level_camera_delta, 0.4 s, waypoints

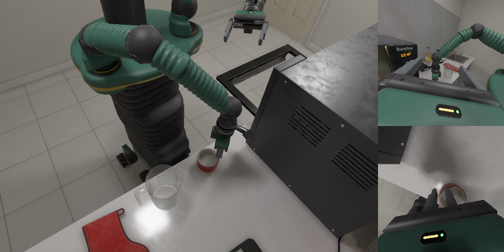R 139 807 488, 0 100 0, -25 0 -97, 23. L 200 474 748, -32 7 -94, -93 13 33, 110. Camera 871, 2 80 61, 100 -2 0

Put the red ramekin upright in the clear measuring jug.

R487513495 L499500501500500500500
